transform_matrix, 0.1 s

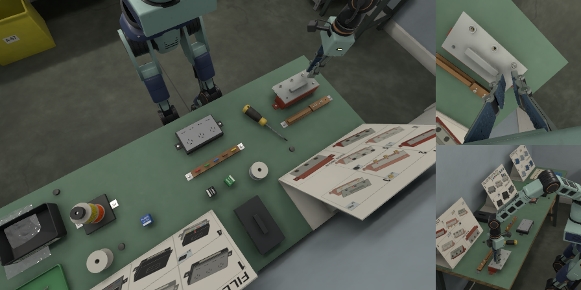R 442 375 91, 0 0 -100, -84 55 0, 16. Base. Camera 681 -218 701, -26 21 -94, 52 85 5
matrix: -0.546 -0.838 0.000 0.442 -0.838 0.546 0.002 0.375 -0.001 0.001 -1.000 0.091; gripper: 0.016
base: 0.000 0.000 0.000

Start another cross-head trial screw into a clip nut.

matrix: -0.167 -0.986 -0.001 0.461 -0.986 0.167 0.001 0.375 -0.001 0.001 -1.000 0.093
